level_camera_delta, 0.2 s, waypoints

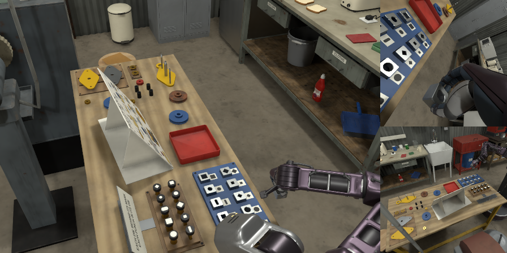R 291 880 728, 31 95 5, -17 0 99, 31, tips 13 17 104, 20 60 105, 5 61 105, -9 35 47, -18 35 43. Base. Camera 1843, 0 65 76, 100 -1 0

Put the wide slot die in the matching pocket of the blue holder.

R490504501500500500486t502523493i499487497m500489496r500499501l500500500 B500500500
